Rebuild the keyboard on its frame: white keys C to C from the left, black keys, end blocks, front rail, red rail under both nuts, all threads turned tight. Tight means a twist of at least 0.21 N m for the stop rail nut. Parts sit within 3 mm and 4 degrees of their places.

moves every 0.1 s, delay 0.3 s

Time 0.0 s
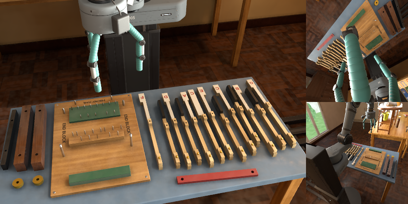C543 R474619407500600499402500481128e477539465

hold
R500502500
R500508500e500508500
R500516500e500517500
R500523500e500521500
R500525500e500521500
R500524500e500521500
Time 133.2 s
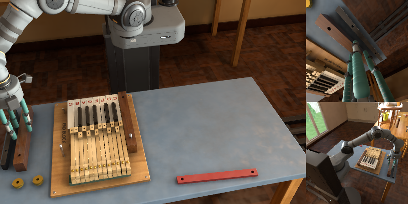C543 R386696430498600499402498481046e427593462

R500488500
R500474500
R503460500
R509454501
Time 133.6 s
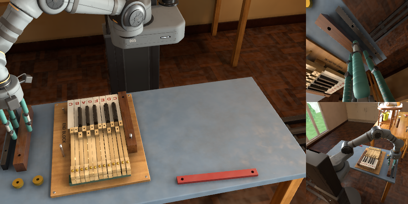C543 R386696430499600500402498481045e427593462

R523460503
R538473506
R548486507
R551495507
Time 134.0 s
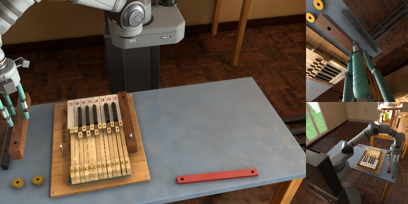C543 R389678431498600499402498481045e431584465

R547500507501499499500
R539502506
R526507504501500499500
R514511502
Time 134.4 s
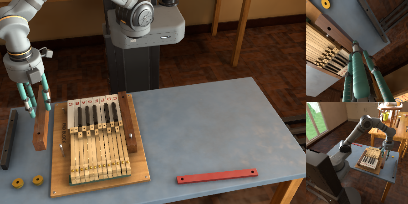C543 R410674434498600499402497481045e447573469

R505508501
hold
hold
hold
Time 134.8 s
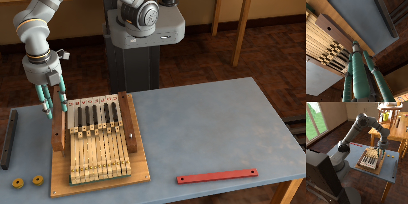C543 R419677435498600500402498481045e455571469

hold
R500500499
R500502499
R500504500
R500504500
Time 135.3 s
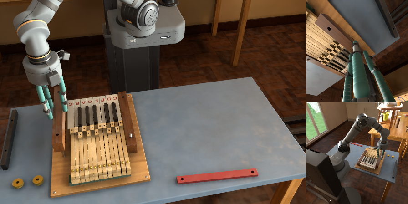C543 R419677435499600500402498481045e455571469

R500504500
R500505500
R500505500
R500505500
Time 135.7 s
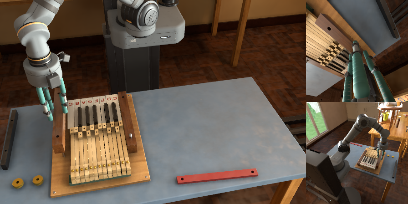C543 R419679435499600500402498481045e454572469

R500505500
R500505500
R500505500
R500505501
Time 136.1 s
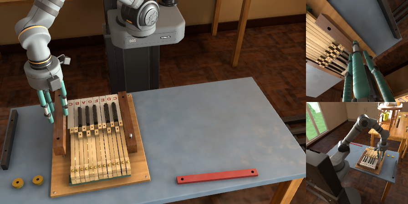C543 R419682435499600500402499481045e454573468

R500505501
R500505500
R500505500
R500504500
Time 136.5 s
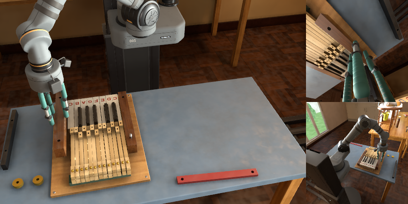C543 R419684435499600500402499481045e453574467

R500505500
R500505500
R500505500
R500505500
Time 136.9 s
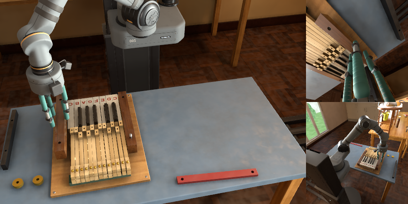C543 R419687435499600500402498481045e452575466

R500505500
R500505500
R500505501
R500505501
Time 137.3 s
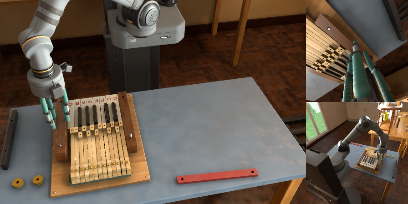C543 R419689435499600500402499481045e451576465

R500505500
R500505500
R500504500500500501510
R500502500500500501505
